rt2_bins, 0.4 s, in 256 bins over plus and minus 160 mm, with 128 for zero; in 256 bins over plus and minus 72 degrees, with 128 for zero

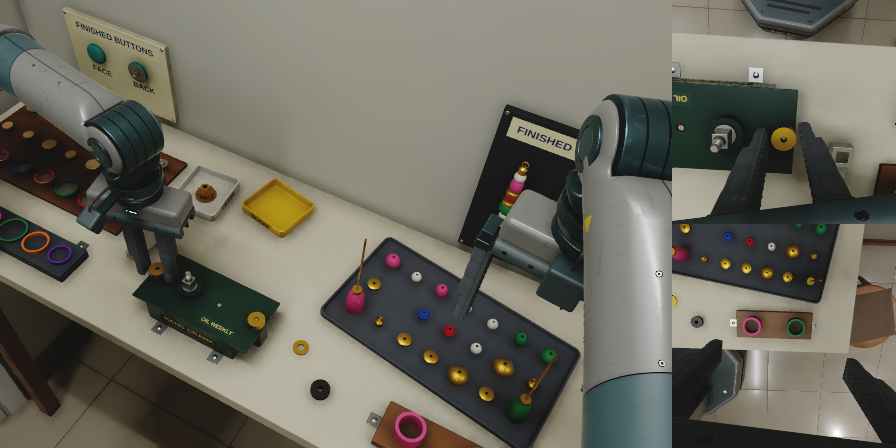R 523 -474 292, 0 0 -100, 0 -100 0, 128. L 477 29 61, -1 0 -100, -31 95 0, 32. Camera 136 -456 822, 57 32 -76, 55 -83 7

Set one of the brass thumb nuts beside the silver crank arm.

0 128 128 128 128 128 128 0 128 127 129 128 128 45 190
